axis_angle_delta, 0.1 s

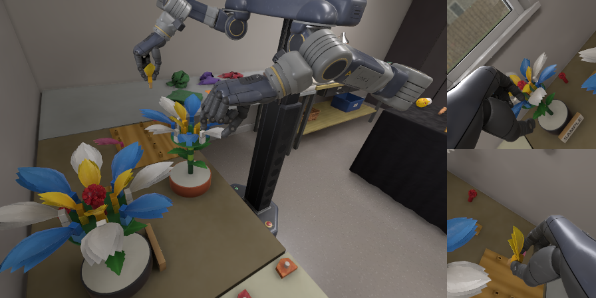R 532 -52 385, 0 1 -100, 100 -10 0, 3, tips 15 34 124, 16 58 125, 6 45 64, -10 41 57, -21 41 52. L 523 379 405, 31 -15 -94, -84 41 -35, 19, tips 15 -23 125, 15 -71 126, 7 -44 75, -10 -40 66, -21 -39 59. Base. Camera 737 711 625, -48 -67 -57, -84 53 9

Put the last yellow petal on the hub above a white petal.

right position: -0.8 2.4 0.6; rotation: 0.04 -0.01 1.00 9.5; gripper: 0.0; thumb: 0.0 0.6 -0.2; index: 0.1 -0.7 -0.2; middle: 0.0 0.0 0.0; ring: 0.0 0.0 0.0; little: 0.0 0.0 0.0
left position: 0.0 0.0 0.0; rotation: 0.95 0.30 -0.08 0.1; gripper: 1.9; thumb: 0.0 0.0 0.0; index: 0.0 0.0 0.0; middle: 0.0 0.0 0.0; ring: 0.0 0.0 0.0; little: 0.0 0.0 0.0
base: 0.0 0.0 0.0
